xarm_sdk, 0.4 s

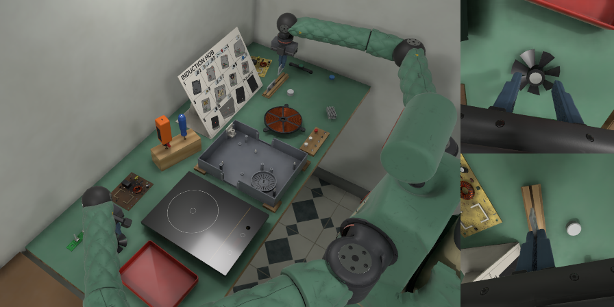R 839 -583 111, 1 0 -100, -98 -20 -1, 3. L 763 483 51, -1 0 -100, -11 99 0, 46. Base. Camera 1 787 1289, 42 -51 -75, -76 -64 0
right.set_servo_cartesian([838.5, -583.2, 110.8, -179.6, -0.2, -78.6])
right.set_gripper_position(23)
left.set_servo_cartesian([763.0, 483.0, 50.9, -179.9, -0.3, -173.7])
left.set_gripper_position(352)
base.move(0.0, 0.0, 0.0)

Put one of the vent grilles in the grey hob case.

right.set_servo_cartesian([790.9, -489.2, 155.8, -179.9, 0.1, -57.2])
right.set_gripper_position(0)
left.set_servo_cartesian([763.0, 483.1, 50.7, -179.9, -0.3, -173.7])
